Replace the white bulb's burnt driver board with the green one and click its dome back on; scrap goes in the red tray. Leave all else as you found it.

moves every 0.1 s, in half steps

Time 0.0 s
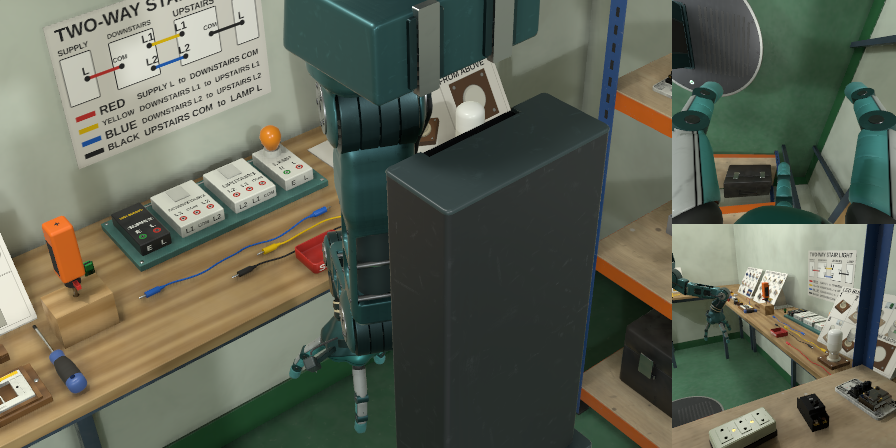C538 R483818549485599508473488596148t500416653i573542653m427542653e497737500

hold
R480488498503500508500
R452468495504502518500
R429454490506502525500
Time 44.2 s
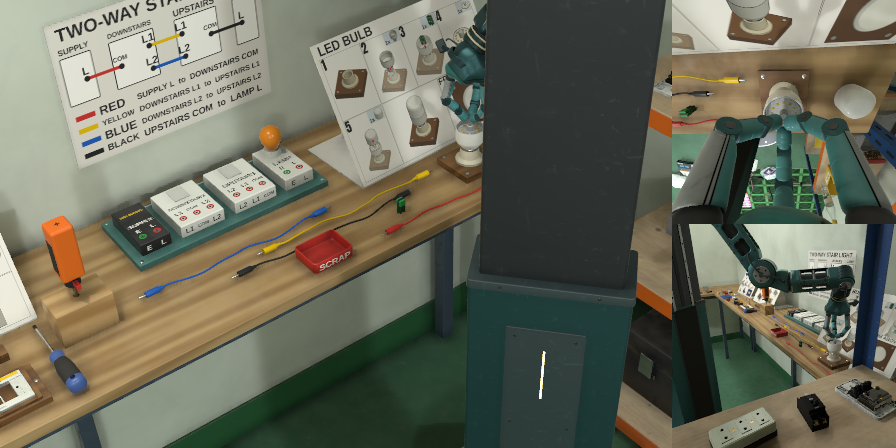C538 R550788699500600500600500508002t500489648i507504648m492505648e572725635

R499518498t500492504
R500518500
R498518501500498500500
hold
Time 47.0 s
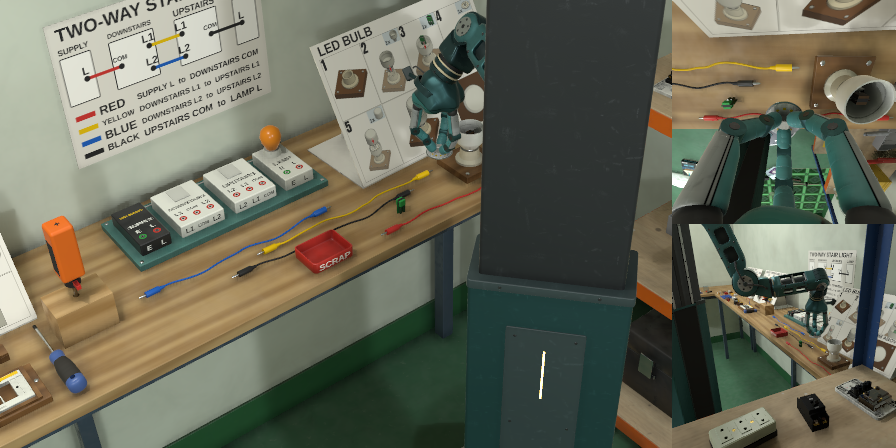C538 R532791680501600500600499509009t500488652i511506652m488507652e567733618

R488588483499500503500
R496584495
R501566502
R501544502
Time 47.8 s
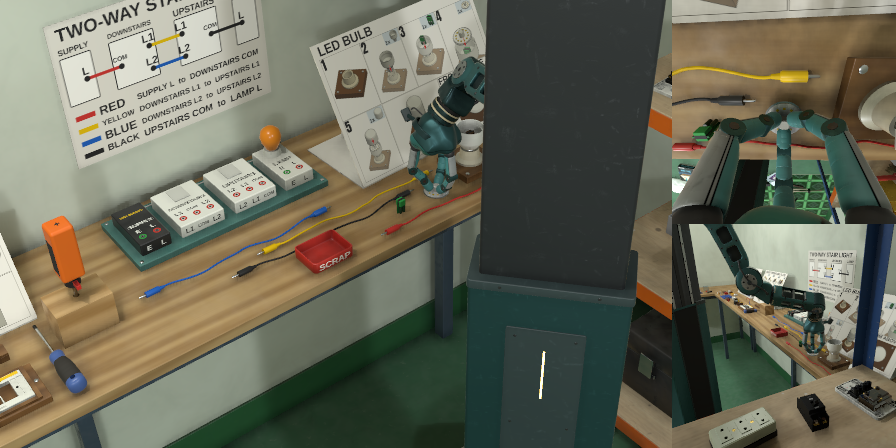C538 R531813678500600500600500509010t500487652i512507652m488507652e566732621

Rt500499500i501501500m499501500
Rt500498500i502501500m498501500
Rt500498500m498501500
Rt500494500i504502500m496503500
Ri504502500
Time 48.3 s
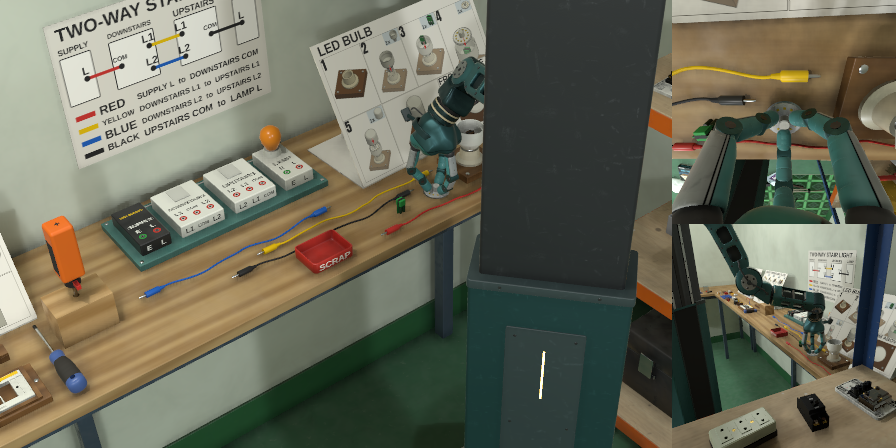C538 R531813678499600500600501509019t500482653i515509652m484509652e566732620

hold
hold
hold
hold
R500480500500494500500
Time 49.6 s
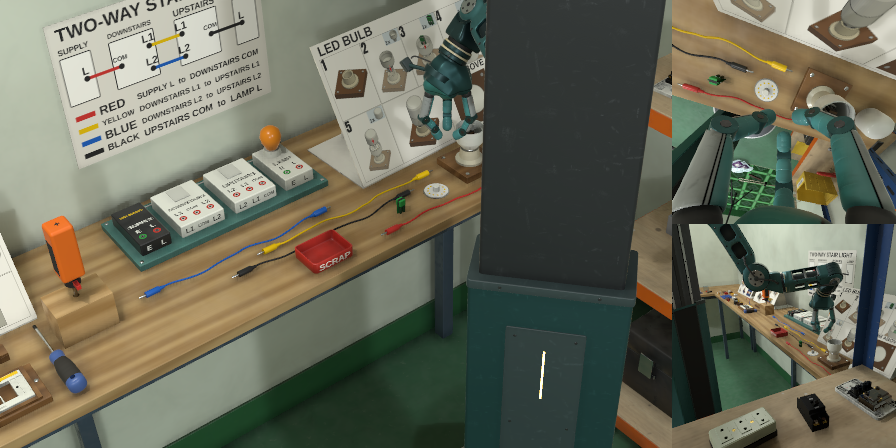C538 R538785687500600500589500545024t500480653i517510652m482510652e567728628

R556494568500474500500
R546500556500480500500
R535500541499484498500
R520500521
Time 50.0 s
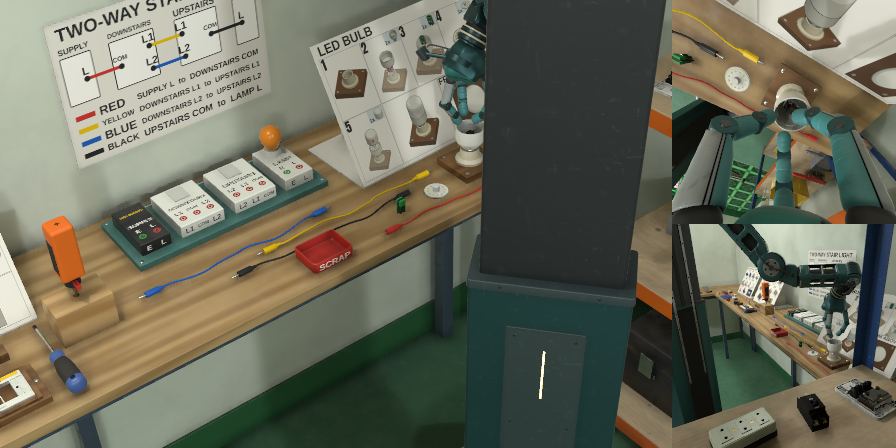C538 R548785698500600499582501557024t500480653i517510652m482510652e569720642

hold
hold
hold
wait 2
Rt500503500i500500501m500500501
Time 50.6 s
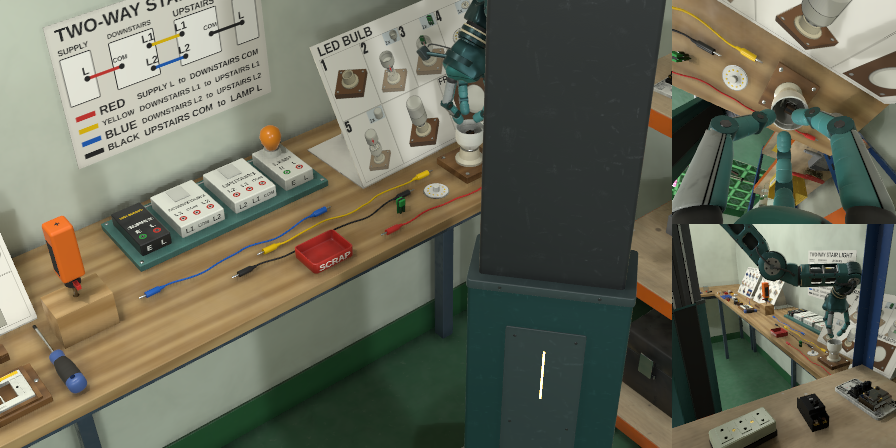C538 R548785698500600500582500557024t500480653i517510652m482510652e569719643

Rt500515500i496498501m500500504
Rt500535495i499499507m503499506
R500500500t500544487i498499508m498501508
Rt500537485m503498505
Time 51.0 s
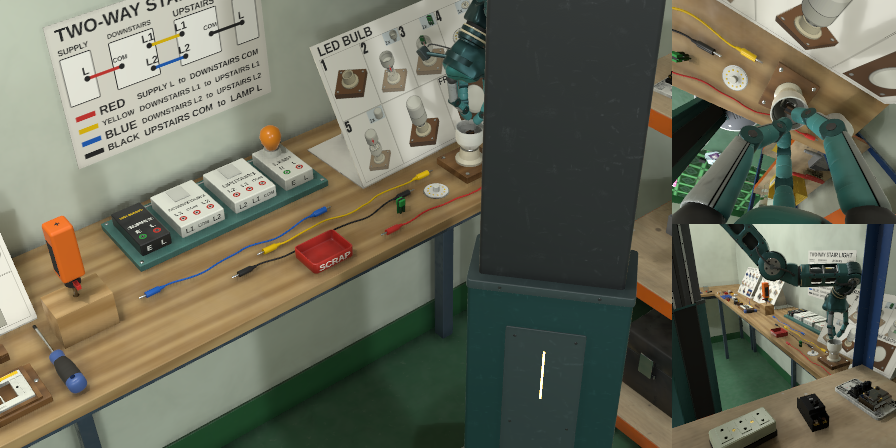C538 R548785698500600500582500557018t500511650i517510659m482511659e569719643

Rm504498502
Rt500509494
Rt500505496m503498500
Rt500504497m500500501
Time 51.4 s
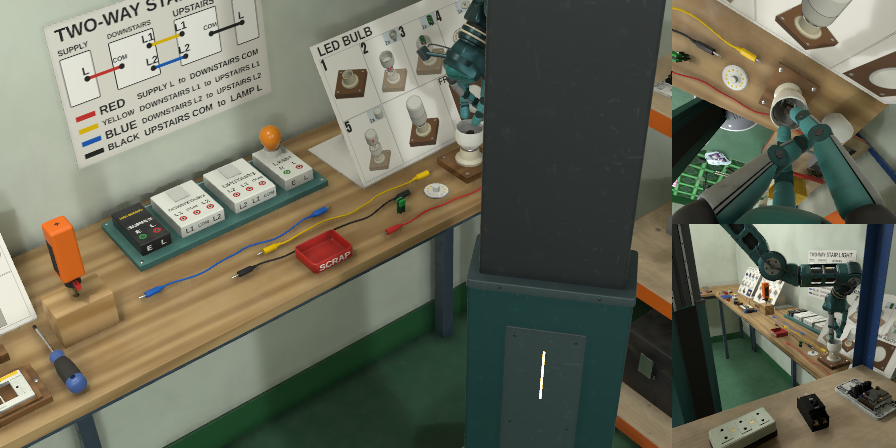C538 R548785698500600500582500557028t500532637i515509661m485509661e569719643

R500510500
R501526502
R501532502t500501499
R501528502
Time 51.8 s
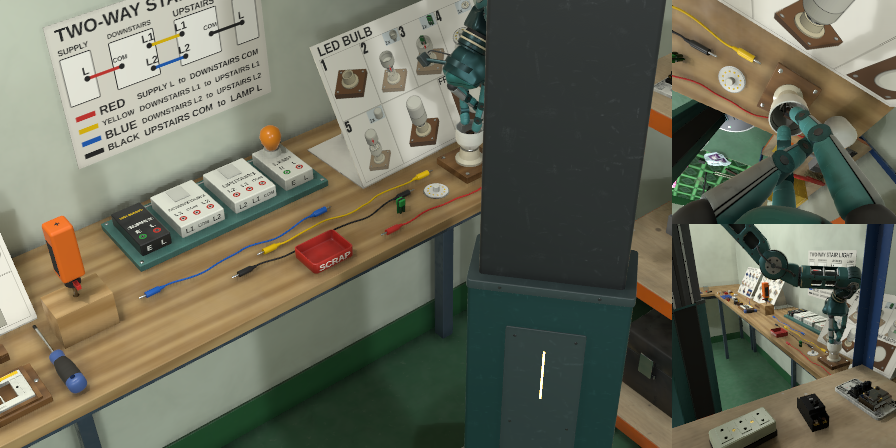C538 R548790698500600499582500557031t500535635i515509661m484509662e569718644

R502524499
R501522497
R500516500
R500508500m498501500
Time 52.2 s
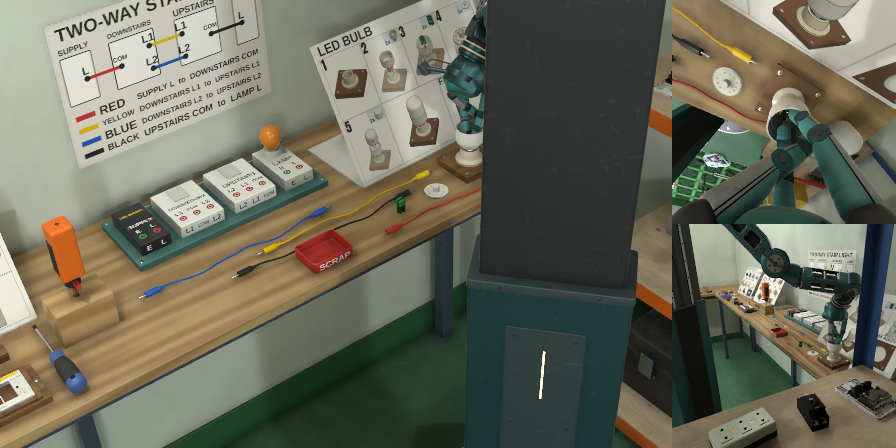C538 R548794698500600500582500557029t500535635i514508661m486508662e569717646

hold
R500502500501498502500
hold
R500502500500500500500
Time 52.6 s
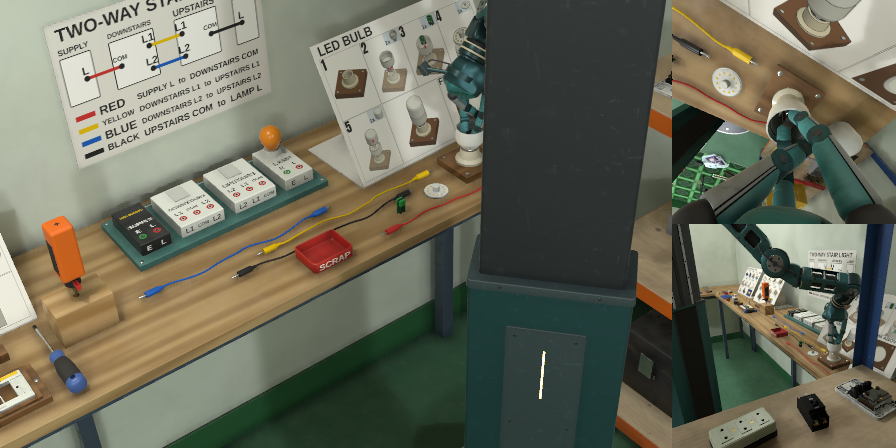C538 R548794698499600500581500558028t500535635i513508661m486508661e569717645

Ri502501501
Rt500498501i491495496m507496497
Rt500492505i458476464m546473459
Rt500478510i449471401m551471396
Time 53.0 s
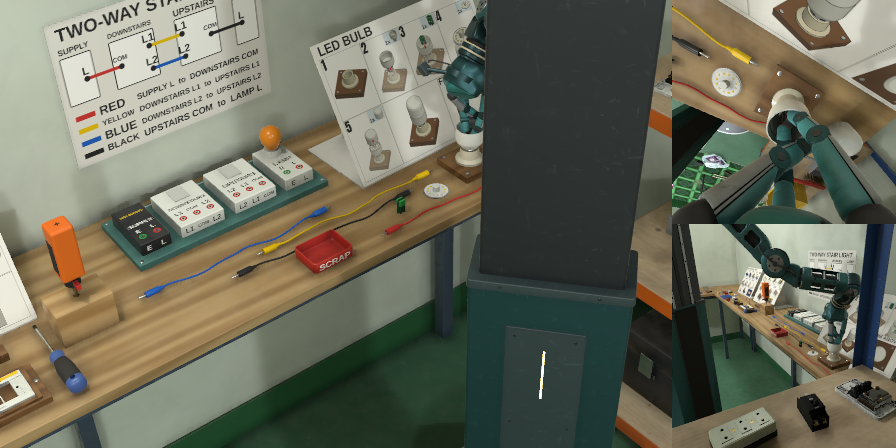C538 R548794698500600500582500558024t500533636i511506660m488507660e569717645

Rt500471506i480489365m518489363
Rt500473504i489494364m510494362
Rt500485499i490494365m510494363
Rt500492499i496498365m504498363
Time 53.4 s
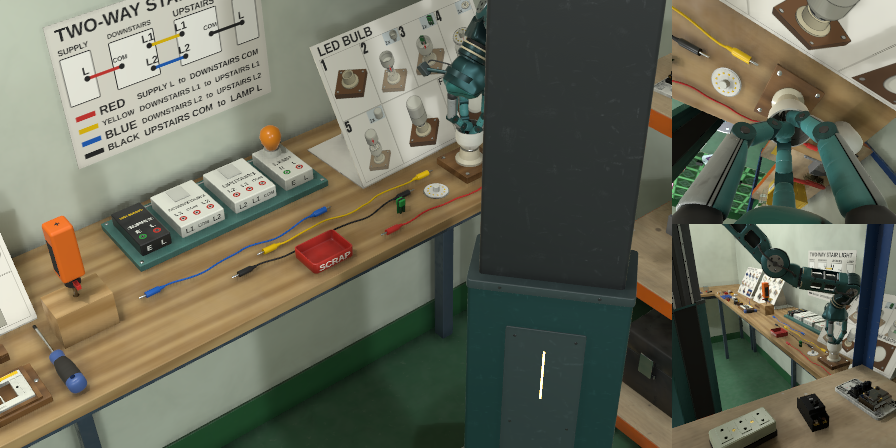C538 R548794698500600500582500558002t500503643i510506656m489506658e569717645

Ri504502367m496502365
Ri507504365m493504363
Rt500499499m493504364
R500492500501500502500t500498500
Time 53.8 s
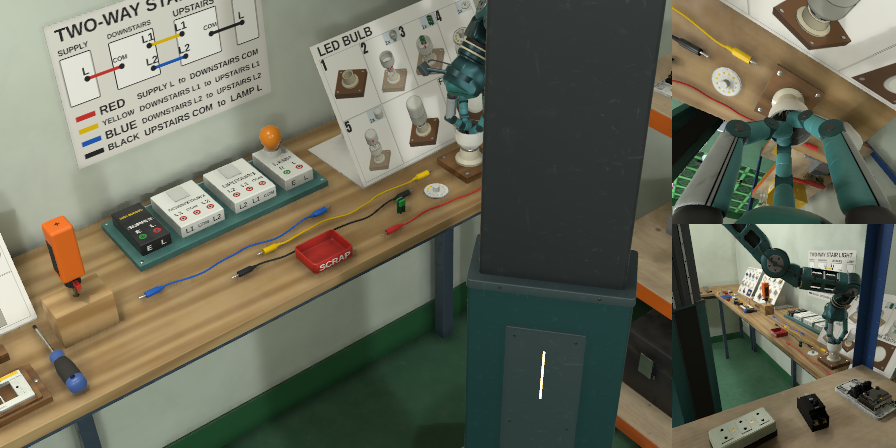C538 R548794698500600500582500558002t500503640i511506652m489506654e569717645

R500462500501500504500t500495502
R494436494502500506500t500493505
R474442471503500508500t500495505
R449464447503500509500t500490507
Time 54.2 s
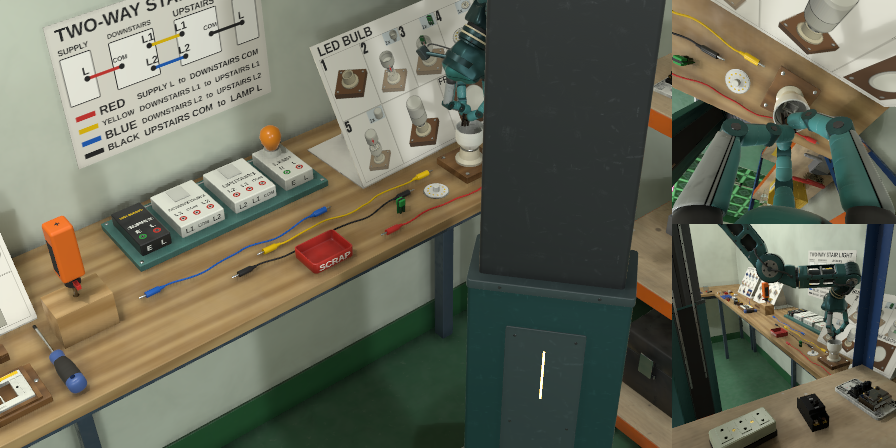C538 R546784696496600502582502558004t500504636i512507648m489506649e569722639

R433488432503500509500t500493507i505503373
R426502428503500508500t500489509
R422508425503500508500t500494508
R425508426503500509500t500492509
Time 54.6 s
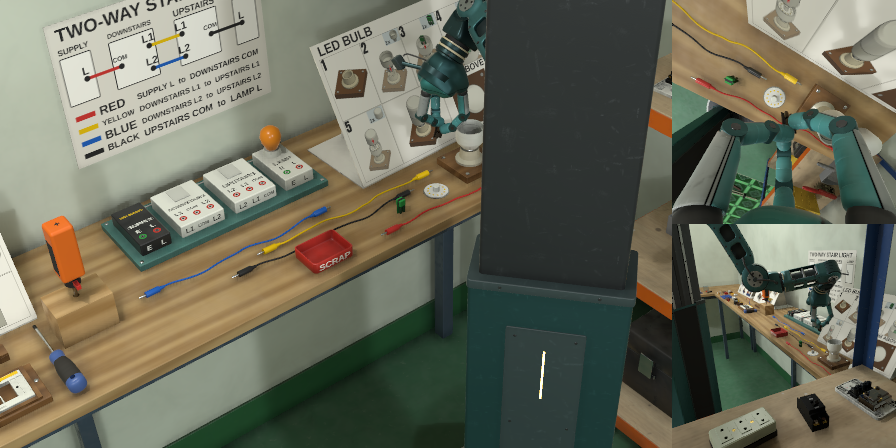C538 R530783681491599504581505558004t500504635i513508647m490506647e566730625

R427508425503500509500t500496507
R426506428501500510500t500495507
R425506426501500510500t500496506
R425508426503500509500t500497506
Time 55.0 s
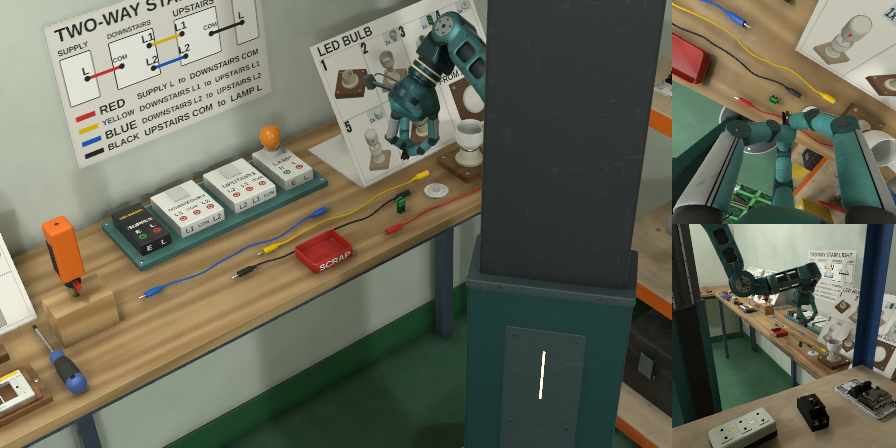C538 R514785665484599506581509558006t500506635i514508646m490506647e565734612

R426508428503500509500t500497506
R426508428503500509500m491505374
R426510428503500509500
R427516427503498509500t500494507
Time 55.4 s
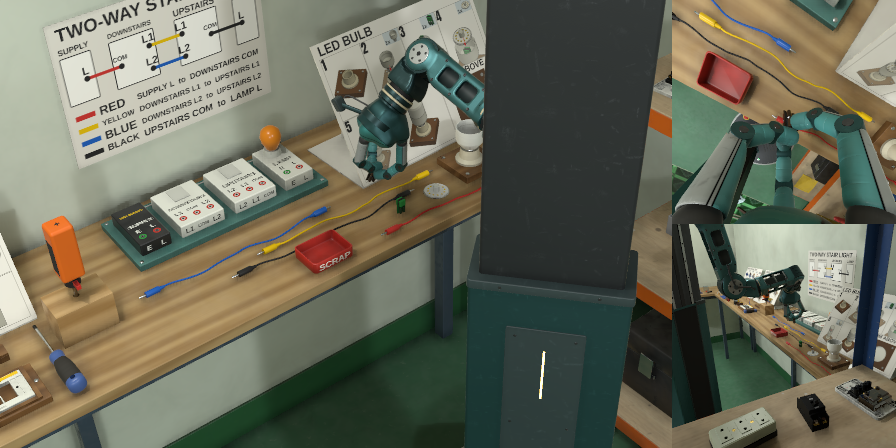C538 R497787650479597509581512558008t500510633i516509643m492505645e565736603

R431528430503498509500
R434544433503500509500
R440560440503500509500
R446570446503500509500i496498383
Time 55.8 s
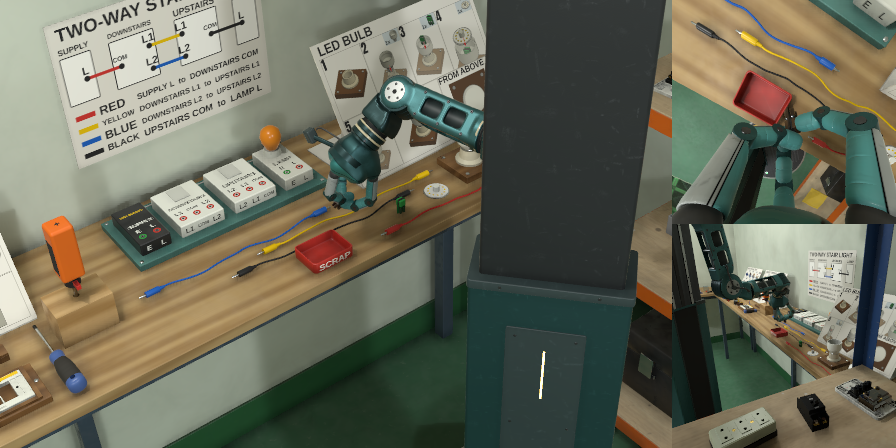C538 R483795636473596511579515559010t500513629i520511637m497502638e564737599

R450570451503500509500i497498384
R457560459503500508500t500488513i495497386
R476534478502500506500t500488513i495497387
Rt500488513i494496388
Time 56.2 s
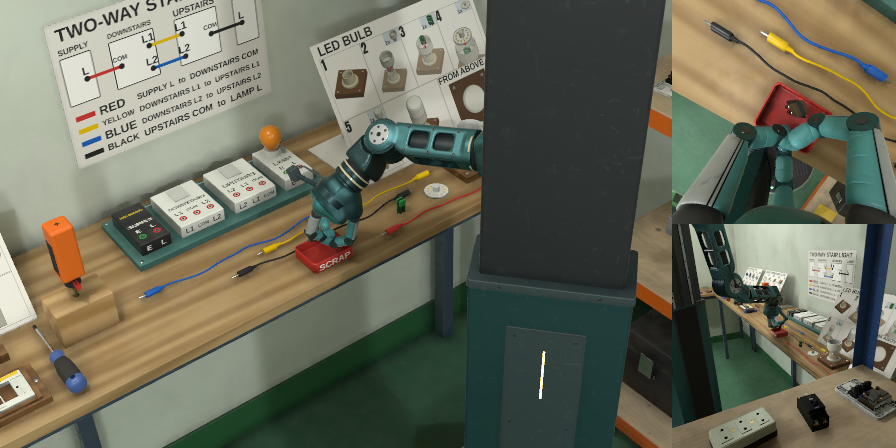C538 R474807627469594513579518559000t500515626i498499587m500500636e560736598

R502502499i510506434m490505383
Ri510506463m496502385
Rt500488515i510506464m498501385
R501500502t500489515i508504467m502499387
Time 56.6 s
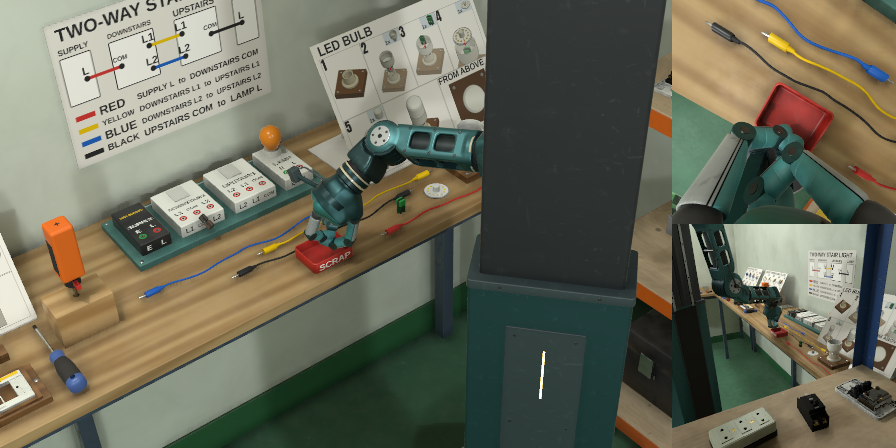C538 R474807627468594513579519559000t500514625i490494559m500500636e561736598

Rt500492516i500500471m515492393
Rt500503516i481489499m527484418
Rt500515513i474485545m528484467
Rt500518509i512507595m505497510
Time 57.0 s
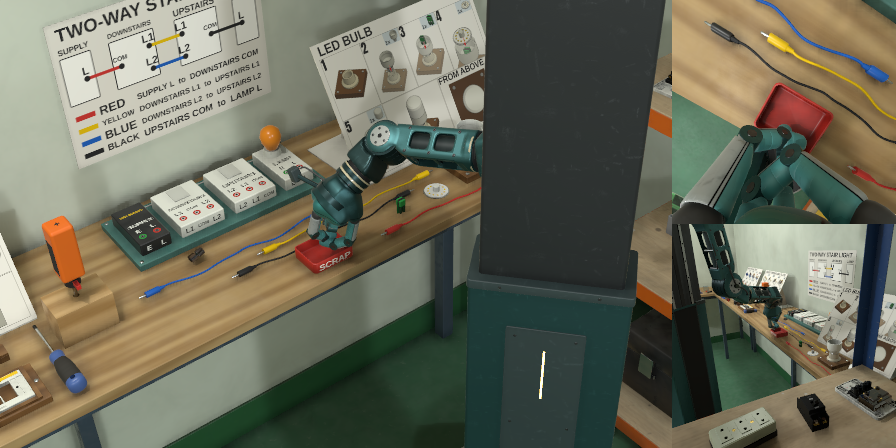C538 R474807627468594513579519559021t500522632i472484564m499501639e561736598

Rt500513503i534519594m483510523
Ri554531569m485509519
Rt500516489m485509511
Rt500521486m497502502
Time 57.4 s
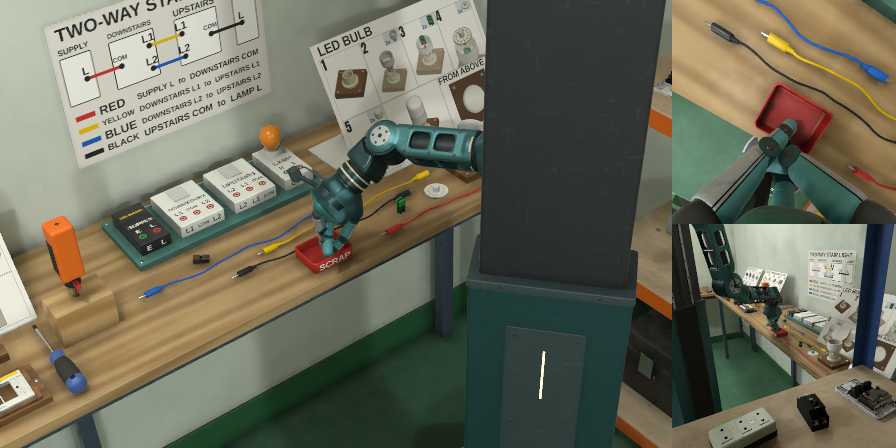C538 R474807627468594513579519559031t500509653i461478619m485509661e561736598

R500498500t500524484m499500501
R500482500t500523485
R500460500t500524484
R489436499498502501500t500523485
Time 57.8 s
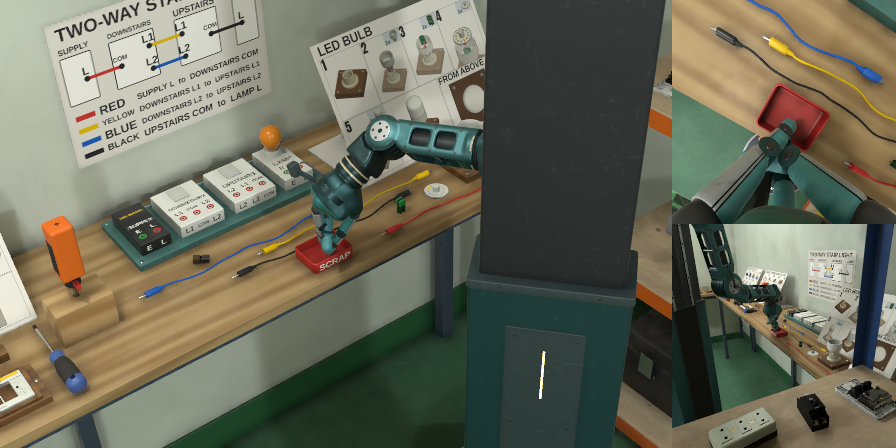C538 R474803627468594513579519559031t500508653i462478620m484509662e562736598

R475422502496504501500t500524484
R454420502493510504500t500523485
R436426504487516506500t500524484
R423434504484520509500t500523485
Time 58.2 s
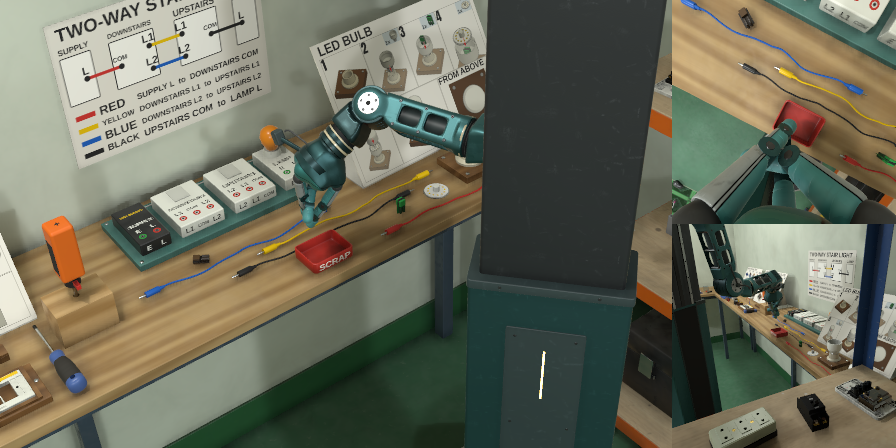C538 R465787628466593510582524552031t500509653i462478620m484509662e557735599

R418438506484520509500t500524484
R417438504484520509500t500523485
R419438504484520509500t500524484
R419438504486520509500t500523485
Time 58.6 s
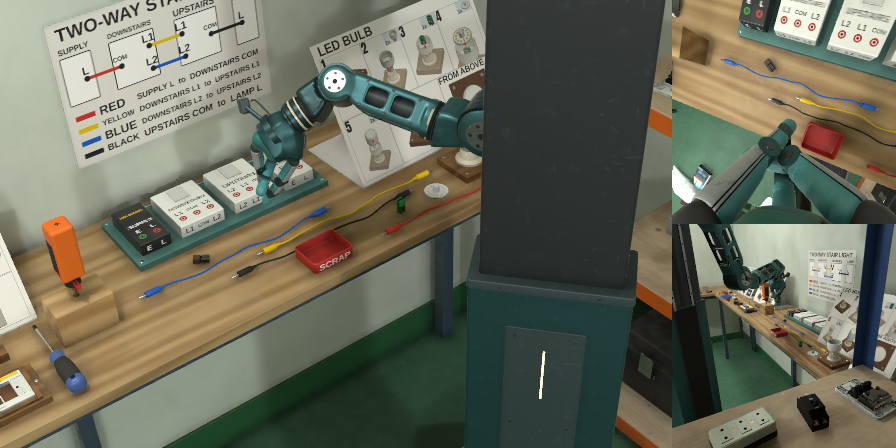C538 R448773629461592505587535536031t500509653i462478620m484509662e545731604

R419438504486520509500t500524484
R420438505484520509500t500523485
R422440505485520511500t500524484
R422440505487520511500t500523485
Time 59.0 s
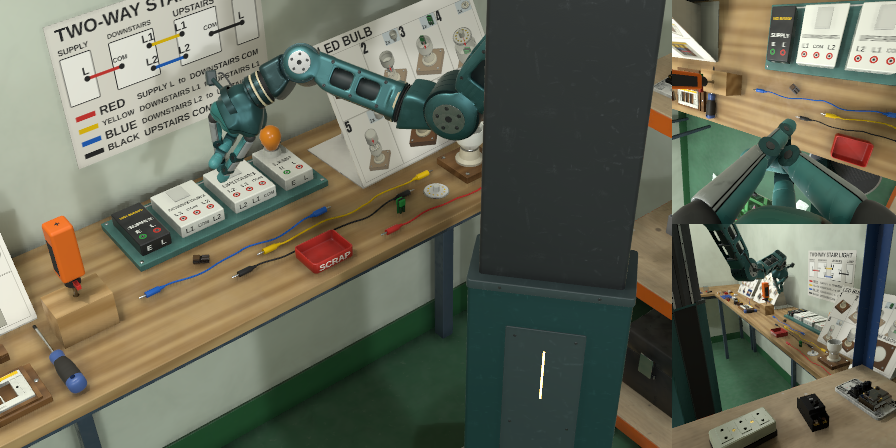C538 R430760630455589501588544518031t500508653i462478620m484509662e532724608

R423442504486520509500t500524484
R435448502488516508500t500523485
R450460502492512507500t500524484
R471478501495508504500t500523485
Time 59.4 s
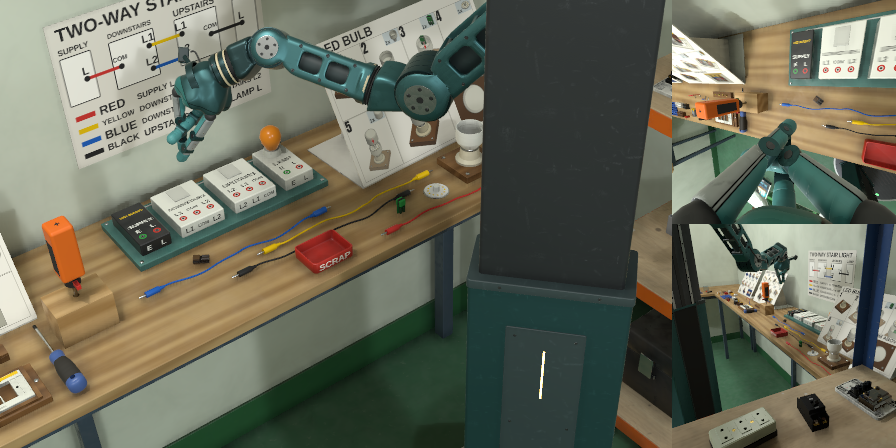C538 R416750630450587499587550504031t500509653i462478620m484509662e521716609

Rt500524484
Rt500523485
Rt500524484
Rt500523485
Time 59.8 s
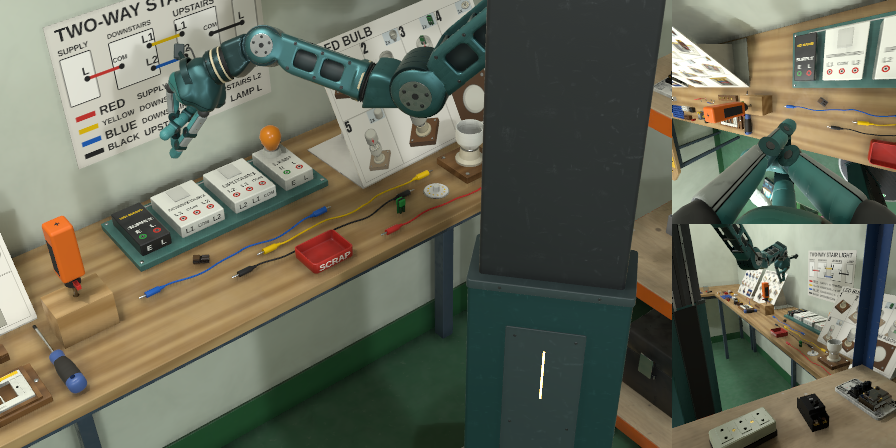C538 R415748631450586499586550502031t500509653i462478620m484509662e520715609

R500500500t500524484
Rt500520487i545526538m498501500
Rt500498500i563537542m486508501
Rt500466510i588551541m466520499
Rt500433508i598557535m452528494
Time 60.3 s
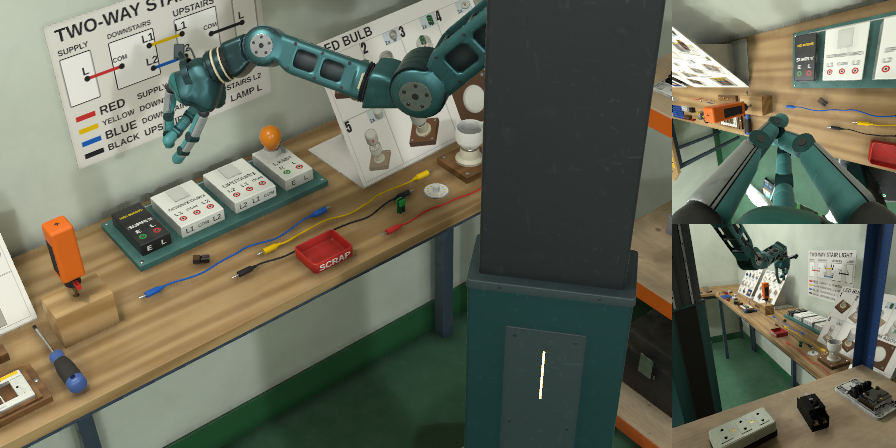C538 R414749631450586499586550502022t500488660i495497651m466520663e520715609

Rt500419496i586550513m457525491
Rm469518490
Ri525514491m484509493
Rt500490495
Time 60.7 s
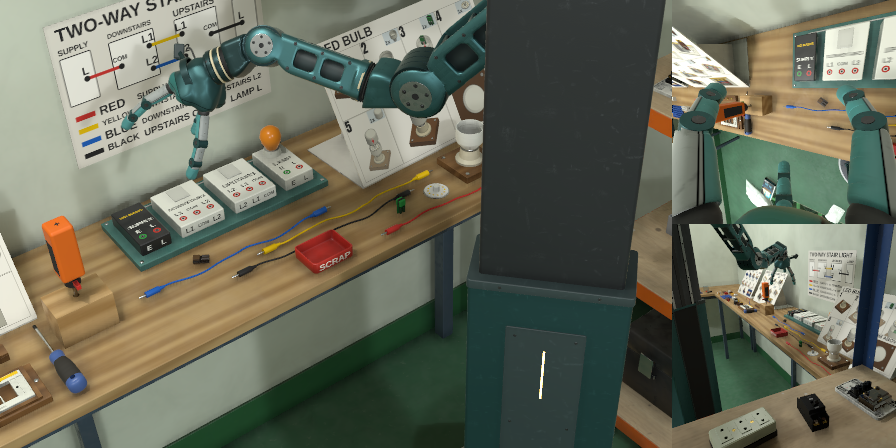C538 R414749631450586499586550502146t500418654i568539655m428541653e520715609

Rt500497498
hold
R500508500e500508500
R500520500e500522500
